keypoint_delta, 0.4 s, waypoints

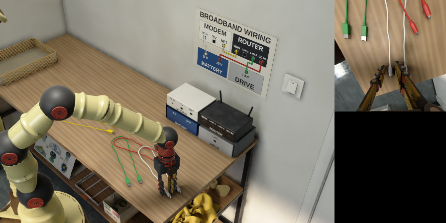R 4 1254 1066, 0 100 -1, 88 0 48, 30. Camera 1277, 0 62 78, 100 0 0

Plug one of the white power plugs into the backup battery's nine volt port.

R499505500528500515475500486
